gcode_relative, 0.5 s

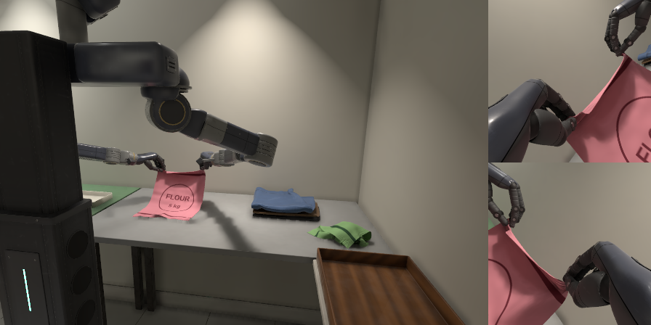R 629 -134 954, 47 40 -79, 60 51 62, 0, tips 15 54 118, 18 59 125, 4 57 124, -13 53 121, -28 55 109. L 624 76 938, 47 -40 -79, -60 51 -62, 0, tips 15 -48 121, 16 -61 126, 4 -57 125, -12 -52 122, -28 -54 109. Base. Camera -603 -515 1259, 97 14 -21, 15 -99 2

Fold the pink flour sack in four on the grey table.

T1 G91 G1 X30.0 Y-0.2 Z-0.1
T2 G91 G1 X26.3 Y0.1 Z0.1 A0.0 B0.1 C0.4 S0.0
